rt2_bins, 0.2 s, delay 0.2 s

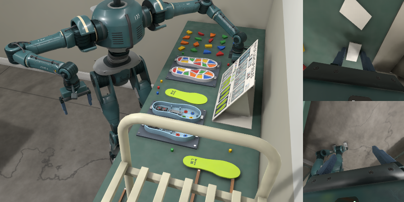R 307 -383 972, -1 0 -100, -2 -100 0, 110. L 362 592 853, 0 0 -100, 64 -77 0, 46. Base. Camera 1347 -596 1850, -65 39 -65, 53 85 -2

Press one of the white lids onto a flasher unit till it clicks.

0 128 128 128 128 128 128 0 128 128 128 128 128 128 255 128 128 128
